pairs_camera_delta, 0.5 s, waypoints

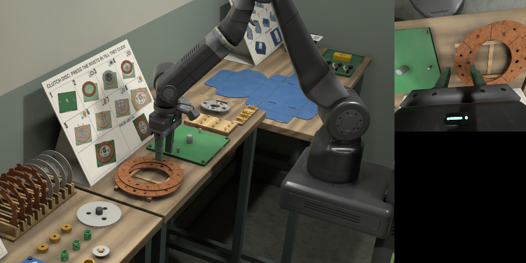R -93 59 1846, -7 89 45, -43 38 -82, 48. Base. Camera 939, 7 -89 -45

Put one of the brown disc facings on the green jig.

position x=+0 y=+16 z=+9 | base forward=+0 left=+0 turn_left=+0.0
